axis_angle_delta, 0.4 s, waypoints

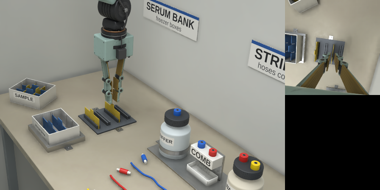R 762 197 916, -1 0 -100, 100 0 -1, 18. Camera 14 -1009 1667, 52 71 -46, 82 -57 4

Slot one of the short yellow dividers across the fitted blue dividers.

position: 0.0 0.0 -2.5; rotation: 0.48 -0.88 -0.01 0.6
